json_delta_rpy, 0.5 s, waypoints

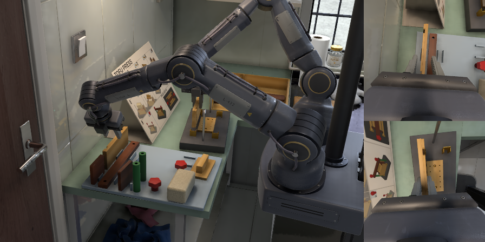R 479 -197 919, 6 -32 -95, -98 -21 1, 14. L 658 133 914, 6 -55 -83, -99 -11 0, 36. Base. Camera 2 1231 1598, 32 -84 -45, -93 -37 3

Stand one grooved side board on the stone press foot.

{"right": {"position": {"x": 0.8, "y": -0.2, "z": -19.1}, "grip": 0.09}, "left": {"position": {"x": 0.1, "y": 0.0, "z": 0.0}}, "base": {"forward": -0.1, "left": 0.1, "turn_left": 0.0}}
